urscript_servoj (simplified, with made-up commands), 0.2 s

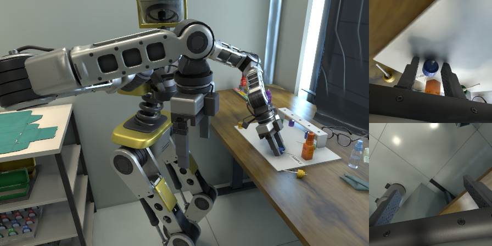R joints 33 101 -14 128 -71 99 -145, 281 -370 287, 0 0 -100, 0 100 0, 110. L joints 59 43 -92 116 -149 66 -111, 432 116 23, 48 -13 -87, 27 96 0, 39. Torso joints 385. Base. Camera 451 -810 569, -36 82 -44, 92 38 -3
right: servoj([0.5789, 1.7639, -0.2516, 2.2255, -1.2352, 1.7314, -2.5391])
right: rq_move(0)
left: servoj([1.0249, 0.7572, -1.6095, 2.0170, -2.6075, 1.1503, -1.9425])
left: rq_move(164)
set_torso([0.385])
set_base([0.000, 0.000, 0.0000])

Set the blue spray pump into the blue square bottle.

right: servoj([0.5755, 1.7601, -0.2460, 2.2238, -1.2362, 1.7356, -2.5380])
left: servoj([1.0222, 0.7555, -1.6112, 2.0124, -2.6103, 1.1474, -1.9417])
left: rq_move(253)
set_base([0.000, 0.000, -0.0003])
